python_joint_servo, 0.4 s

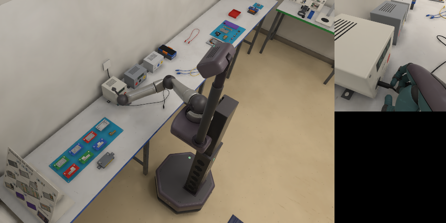R joints 24 110 83 79 38 -94 -17, 647 83 33, 46 15 -88, -1 -98 -18, 10, tips 18 30 107, 18 65 107, 6 43 73, -10 41 63, -21 39 59. Torso joints 837. Base. Camera -295 967 1612, 31 -53 -79, -80 -59 8
arm.servo_j([0.411, 1.928, 1.451, 1.386, 0.655, -1.644, -0.302])
arm.gripper.move(0.010)
arm.move_thumb(0.018, 0.030, 0.107)
arm.move_index(0.018, 0.065, 0.107)
arm.move_middle(0.006, 0.043, 0.073)
arm.move_ring(-0.010, 0.041, 0.063)
arm.move_little(-0.021, 0.039, 0.059)
torso.move(0.837)
base.move(0.000, 0.000, 0.000)

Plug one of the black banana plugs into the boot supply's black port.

arm.servo_j([0.432, 1.917, 1.452, 1.427, 0.659, -1.664, -0.295])
arm.move_thumb(0.017, 0.029, 0.106)
arm.move_index(0.018, 0.064, 0.107)
arm.move_middle(0.006, 0.044, 0.074)
arm.move_ring(-0.010, 0.040, 0.066)
